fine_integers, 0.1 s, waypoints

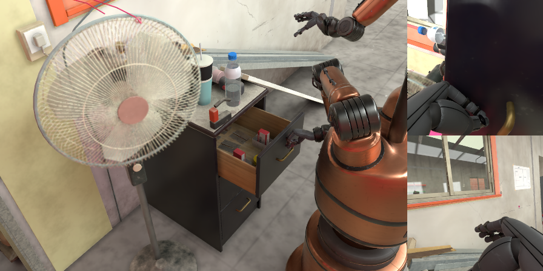R 485 -77 621, 74 50 -45, 66 -70 29, 81, tips 13 -10 103, 18 89 104, 3 90 105, -11 90 102. L 377 30 153, 26 62 -74, -73 -39 -57, 0, tips 13 -33 105, 14 -42 105, 5 -36 61, -8 -34 55. Camera -425 976 1245, 64 -42 -64, -59 -80 -7
48522,-7734,62064,-22908,-11457,-15573,8060,1251,-1033,10330,1776,8897,10428,329,8961,10529,-1056,8988,10218,37685,2958,15285,-21495,10950,715,0,1275,-3339,10505,1410,-4239,10524,550,-3560,6140,-845,-3370,5518

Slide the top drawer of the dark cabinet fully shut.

48589,-7714,62025,-22914,-11450,-15568,8060,1251,-1032,10330,1776,8897,10428,329,8961,10529,-1056,8988,10219,42957,4397,15262,-21430,10984,778,55,1328,-3852,10310,1503,-3753,10333,551,-3670,5861,-845,-3370,5319
